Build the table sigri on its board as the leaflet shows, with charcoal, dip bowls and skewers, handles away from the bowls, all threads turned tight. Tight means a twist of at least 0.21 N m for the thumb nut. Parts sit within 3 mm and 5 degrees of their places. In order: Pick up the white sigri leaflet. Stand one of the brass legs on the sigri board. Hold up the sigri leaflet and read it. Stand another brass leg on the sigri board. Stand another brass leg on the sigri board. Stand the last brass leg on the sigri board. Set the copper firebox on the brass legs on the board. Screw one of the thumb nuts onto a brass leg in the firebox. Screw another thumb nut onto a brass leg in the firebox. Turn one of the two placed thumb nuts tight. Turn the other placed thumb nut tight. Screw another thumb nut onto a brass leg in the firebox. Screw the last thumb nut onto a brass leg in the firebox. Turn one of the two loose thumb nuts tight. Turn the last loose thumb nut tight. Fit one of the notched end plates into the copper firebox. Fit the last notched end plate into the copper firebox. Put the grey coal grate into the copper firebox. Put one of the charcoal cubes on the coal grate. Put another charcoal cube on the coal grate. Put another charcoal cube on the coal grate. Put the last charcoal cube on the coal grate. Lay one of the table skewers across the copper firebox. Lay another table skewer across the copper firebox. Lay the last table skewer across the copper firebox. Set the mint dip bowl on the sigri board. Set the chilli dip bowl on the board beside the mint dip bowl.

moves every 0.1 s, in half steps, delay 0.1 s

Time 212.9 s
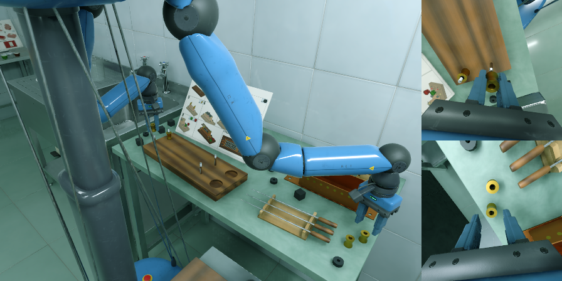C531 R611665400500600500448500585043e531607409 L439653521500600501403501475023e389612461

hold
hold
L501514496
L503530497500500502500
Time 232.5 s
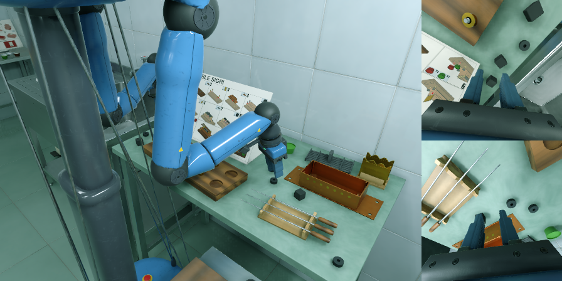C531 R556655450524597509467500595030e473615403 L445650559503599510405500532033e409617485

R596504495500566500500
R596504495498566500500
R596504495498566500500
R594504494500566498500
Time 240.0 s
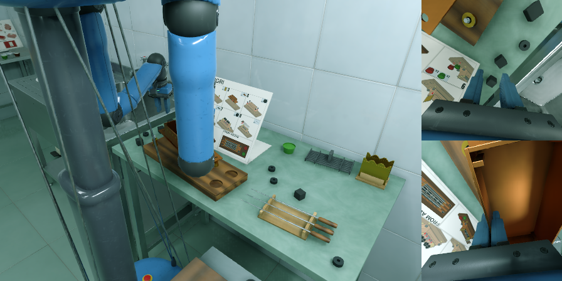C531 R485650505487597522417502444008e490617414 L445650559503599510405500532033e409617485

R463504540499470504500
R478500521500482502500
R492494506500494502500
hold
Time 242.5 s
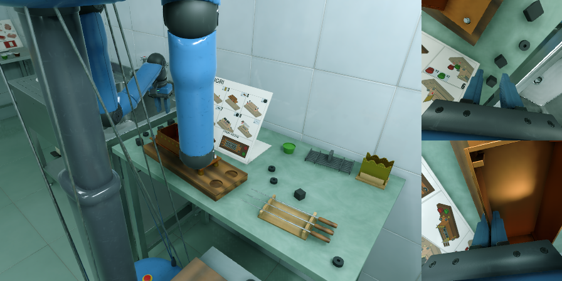C531 R480659512481597518429499430008e490616423 L445650559503599510405500532033e409617485

hold
hold
hold
hold
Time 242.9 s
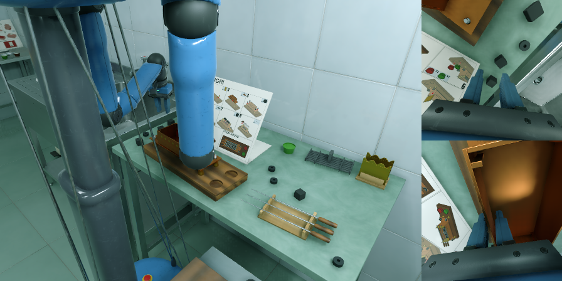C531 R479659512481597518429499430019e490616423 L445650559503599510405500532033e409617485

hold
hold
hold
R502498500
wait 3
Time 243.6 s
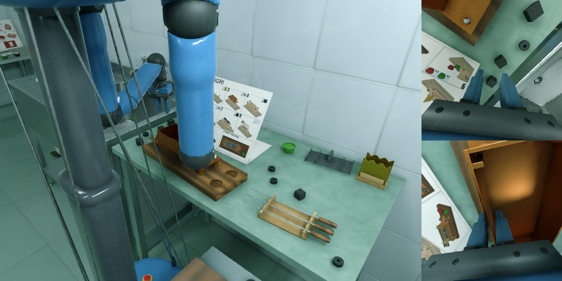C531 R480659512481597518429499430019e490616423 L445650559503599510405500532033e409617485

R500470500
R500440500
R502420499
R510416494500506500505
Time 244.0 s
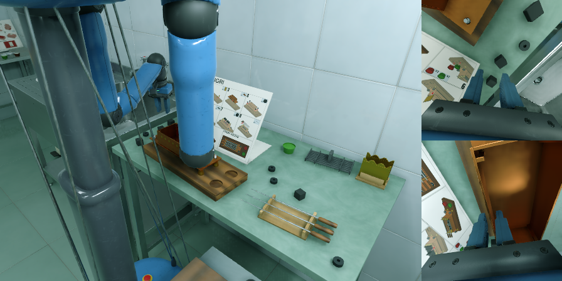C531 R480650512481597518429499430019e490616424 L445650559503599510405500532033e409617485

R539444476502522500500
R570478457503538503509
R587502447503546503500
R589514446504548501507
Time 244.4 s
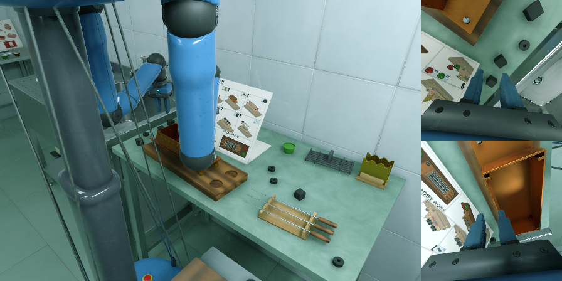C531 R490640505484596523416499446028e490616421 L445650559504599509405500532033e409617485

R589518446504548501500
R589520448504548501505
R590520450504548499500
R591520448504548499504
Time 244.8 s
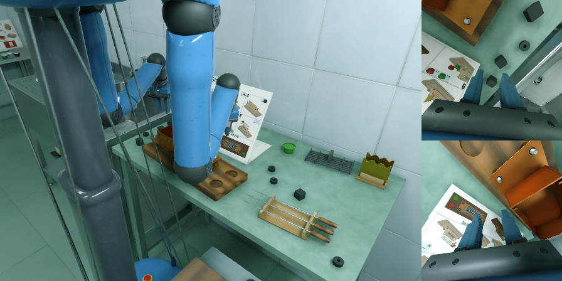C531 R511644493492595531402499480038e487617407 L445650558503599510405500532033e409617485

R589522446504548499500
R587526447505546497503
R573532456505538497500
R553534468503528497500
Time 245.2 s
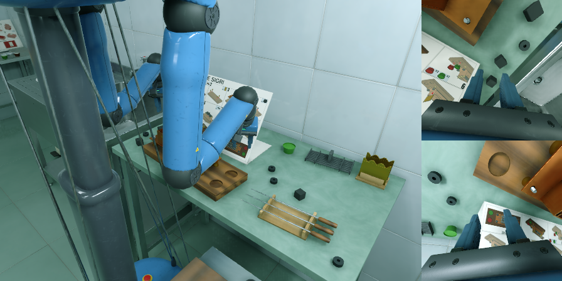C531 R530649482504594535401499514045e481616401 L445650559504599510405500532033e409617485

R529524482500516498500
hold
hold
hold
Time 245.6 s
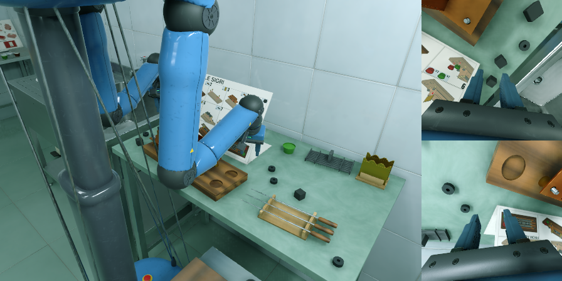C531 R535653479508593535403500524045e478615400 L445650559503599510405500532033e409617485

B499500501
B493500503
B480500506
B466501509
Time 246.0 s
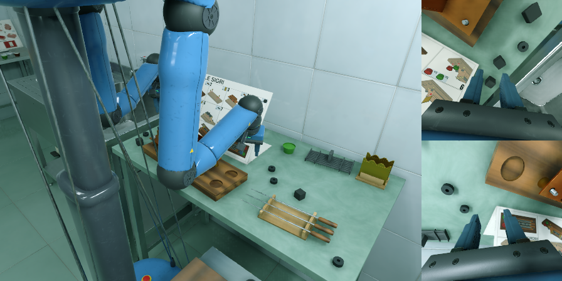C531 R534654479508593535403500523045e477615399 L444650558503600509405500531033e408617484

R492494490 B455502513
B447502515
B442501517
B441501517
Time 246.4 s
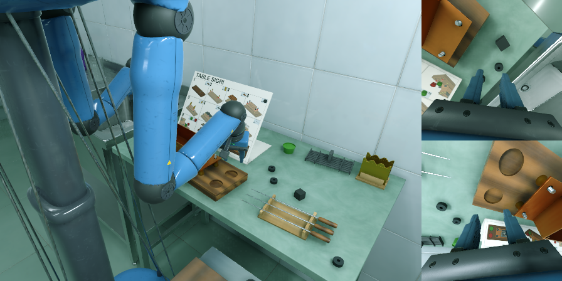C531 R517653466507593535402500519045e466615387 L424650542503599510404500527033e394617470

B444501517
B450501515
B458501512
B470501509
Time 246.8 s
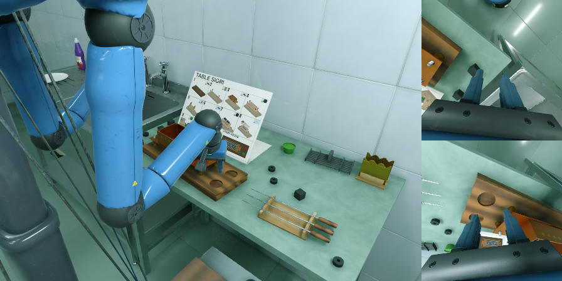C531 R499653452505593536401500514045e451615370 L402650522503599510403500523033e375617448

B483500505
hold
hold
hold
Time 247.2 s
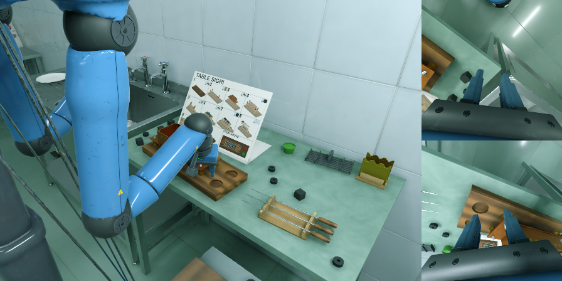C531 R494653448505593536401500513045e446615363 L396650517503599510402500521033e369617441

hold
hold
hold
hold
